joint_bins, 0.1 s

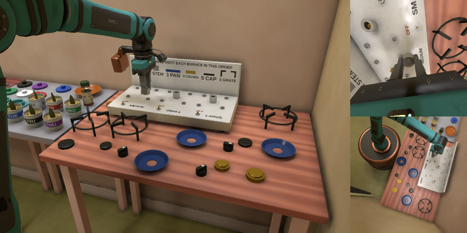R joints -13 9 97 0 73 -98, 727 147 111, 0 -1 -100, -94 -35 1, 27. Camera 45 -569 522, 67 56 -48, 63 -77 -2

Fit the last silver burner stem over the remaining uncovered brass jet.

125 133 122 128 130 131 0
